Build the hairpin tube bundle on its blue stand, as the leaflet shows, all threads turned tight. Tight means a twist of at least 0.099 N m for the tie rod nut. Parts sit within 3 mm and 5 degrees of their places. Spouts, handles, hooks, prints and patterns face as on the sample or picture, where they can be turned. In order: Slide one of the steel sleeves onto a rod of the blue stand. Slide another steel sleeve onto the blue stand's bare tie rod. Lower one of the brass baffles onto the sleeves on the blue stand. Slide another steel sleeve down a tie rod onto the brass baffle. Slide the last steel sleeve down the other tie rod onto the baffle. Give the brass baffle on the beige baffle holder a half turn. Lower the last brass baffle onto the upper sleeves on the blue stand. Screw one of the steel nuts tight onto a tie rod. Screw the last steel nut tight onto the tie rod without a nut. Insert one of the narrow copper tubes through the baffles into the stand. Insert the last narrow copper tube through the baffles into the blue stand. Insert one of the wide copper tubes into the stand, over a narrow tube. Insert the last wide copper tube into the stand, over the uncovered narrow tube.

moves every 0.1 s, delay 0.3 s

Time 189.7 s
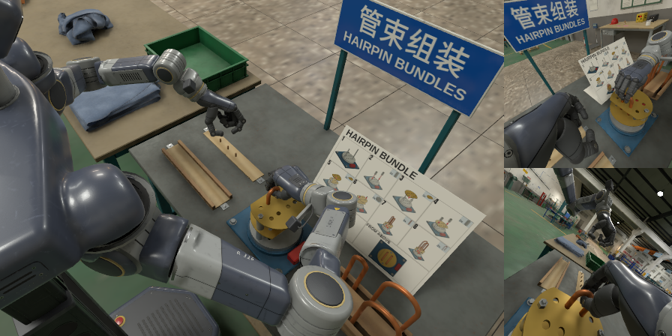C549 R514685394467586538448450569006t514535624i521556626m505556624r488554621l473555609e520624294 L482664425513590460405500468011t518471606i518435608m506457574r490460566l478461560e379641464

R513483483500513500500t500501500l500502500
R516493480499516500500
R518498480499517500500
R518499480499518500500
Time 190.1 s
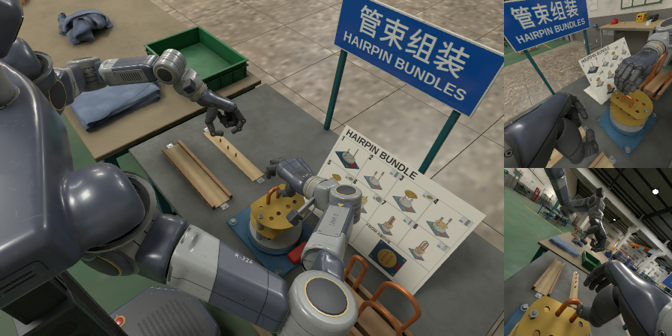C549 R516675392469586540453450572037t515519624i521571625m505571625r488572622l473574610e520618288 L482664425513590460405500468011t518471606i518435608m506457574r490460566l478461560e379641464

R518499480499518500500
R518498481499517499500
R518498481499517499500
R518499480499517499500
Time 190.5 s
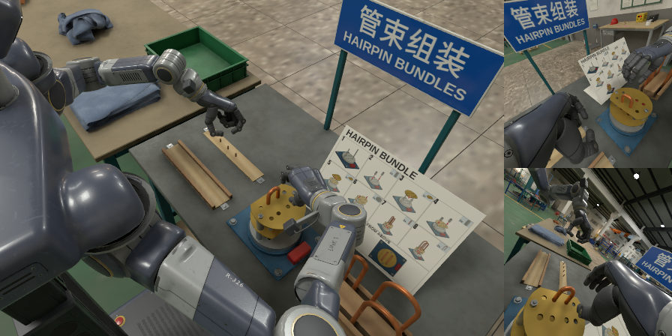C549 R525673383481587545473451583036t515521624i521572625m505572625r488572622l473575610e513615275 L482664425513590460405500468011t518471606i518435608m506457574r490460566l478461560e379641464

R517499480500517500500
R517499481500518500500
R518499481499518499500
R518498481499517499500
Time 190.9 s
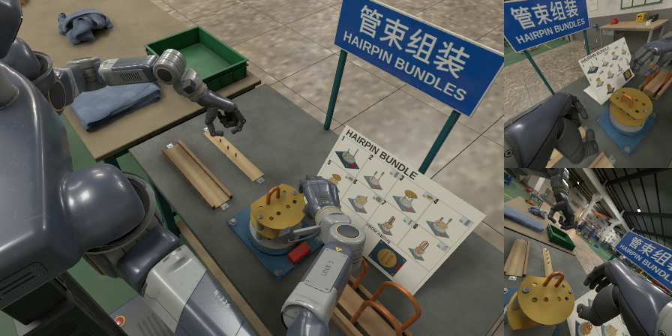C549 R534673375494588547495452588036t515521624i521572625m505572625r488572622l473575610e506613265 L482664425513590460405500468011t518471606i518435608m506457574r490460566l478461560e379641464

R518499481499517499500
R518501482499517500500
R517502482499517500500
R517503481499517499500
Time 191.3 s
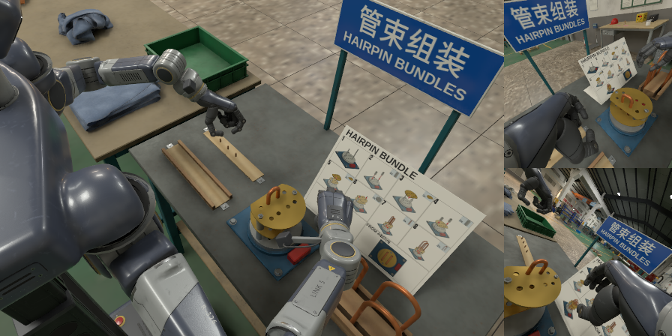C549 R543672367507588547519453586036t515521624i521572625m505572625r488572622l473575610e500611258 L483664425513590460405500468011t518471606i518435608m506457574r490460566l478461560e379641464

R518504481499518499500
R518505482499518500500
R518506482499517500500
R518507482499517499500
